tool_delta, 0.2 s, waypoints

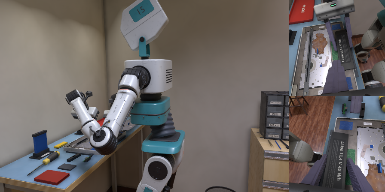R -210 407 1193, -9 81 -58, -94 12 31, 55. L -274 329 1099, 20 76 61, 95 0 -32, 0. Base. Camera 449, 0 14 99, 100 2 0

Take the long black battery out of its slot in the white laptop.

R500500501500500500490 L500500500500500500500 B500500500
